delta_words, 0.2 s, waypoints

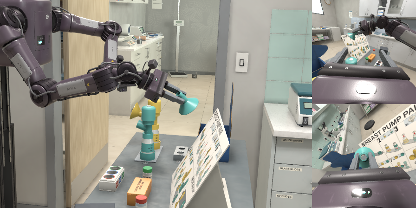R 96 306 1472, 91 42 4, -20 52 -83, 26. L -94 311 1722, 41 1 -91, -91 0 -41, 100. Base. Camera 1471, 1 22 98, 100 -3 0

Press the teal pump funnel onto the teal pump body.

R right 9 up 34 away 96 tipaway 10 ccw 18 tipright 3 close 6 L right 0 tipaway 0 B500500500
